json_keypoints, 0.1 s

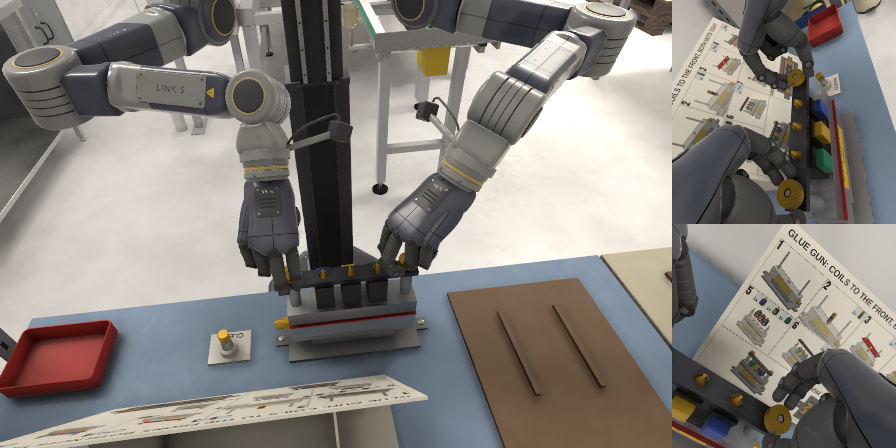R 531 -86 1031, 0 1 -100, 100 -4 0, 30, tips 15 24 124, 23 70 126, 6 70 125, -10 40 66, -22 39 60. L 532 86 1030, 0 0 -100, -44 90 0, 31, tips 15 -24 124, 24 -70 126, 6 -70 125, -10 -40 66, -21 -39 60. Base. Camera 920 -44 1483, -72 5 -69, 11 99 -4
{"right": {"points": [530.9, -86.9, 1150.8, 505.9, -84.9, 1030.8, 556.2, -87.0, 1030.8], "thumb": [15.0, 24.2, 124.5], "index": [23.4, 69.6, 125.9], "middle": [6.3, 69.6, 125.4], "ring": [-9.8, 40.4, 65.7], "little": [-21.6, 39.4, 59.7]}, "left": {"points": [532.2, 85.9, 1150.3, 520.7, 109.0, 1030.4, 542.9, 63.3, 1030.2], "thumb": [15.0, -23.9, 124.5], "index": [24.0, -69.6, 125.7], "middle": [6.3, -69.7, 125.4], "ring": [-9.8, -40.1, 65.7], "little": [-21.5, -39.4, 59.6]}, "base": [0.0, 0.0, 0.000]}

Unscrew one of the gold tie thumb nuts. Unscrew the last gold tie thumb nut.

{"right": {"points": [531.5, -86.8, 1150.7, 508.7, -75.3, 1030.8, 554.1, -96.9, 1030.6], "thumb": [14.9, 24.3, 124.5], "index": [24.2, 70.3, 125.6], "middle": [6.3, 69.3, 125.3], "ring": [-9.8, 40.4, 65.6], "little": [-21.0, 39.5, 59.1]}, "left": {"points": [532.3, 86.1, 1150.0, 530.6, 111.8, 1030.0, 533.2, 60.9, 1029.9], "thumb": [15.0, -24.0, 124.5], "index": [24.5, -69.1, 125.7], "middle": [6.3, -69.2, 125.4], "ring": [-9.8, -39.7, 65.3], "little": [-21.0, -39.4, 59.1]}}
